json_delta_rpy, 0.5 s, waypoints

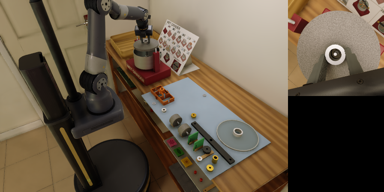R 504 274 260, 22 30 -93, 80 -59 0, 37. Base. Camera -44 -858 841, 31 70 -65, 89 -46 -7

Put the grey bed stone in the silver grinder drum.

{"arm": {"position": {"x": 0.0, "y": -0.2, "z": -80.8}, "rotation": {"roll": 0.4, "pitch": 0.1, "yaw": 0.0}, "grip": 0.25}}
